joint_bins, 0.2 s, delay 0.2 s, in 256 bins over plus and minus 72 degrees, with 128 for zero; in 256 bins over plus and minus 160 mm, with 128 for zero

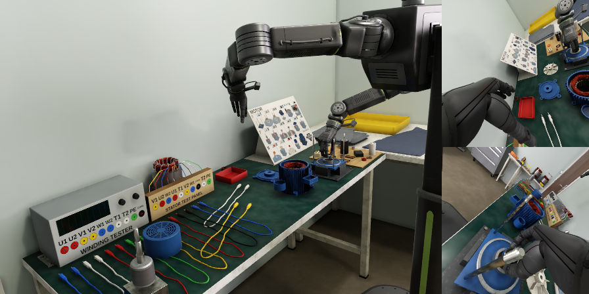R joints 43 32 -77 75 93 -49 -73, 444 -87 88, 0 0 -100, -12 99 0, 29, tips 13 18 104, 20 59 105, 6 60 105, -8 34 48, -18 34 43. L joints 102 73 -122 102 103 -34 -21, 506 320 321, 0 0 -100, -76 65 0, 81, tips 13 10 103, 18 -89 104, 3 -90 105, -11 -90 102, -24 -88 86. Torso joints 869. Base. Camera -596 1105 627, 82 -50 -29, -54 -84 -8

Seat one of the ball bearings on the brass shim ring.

127 126 128 124 129 128 125 43 129 128 129 128 128 128 128 128 128 128 128 128 128 129 127 128 128 128 128 128 128 128 255 128 128 128 128 128 128 128 128 128 128 128 128 128 128 128 128 128 128 128
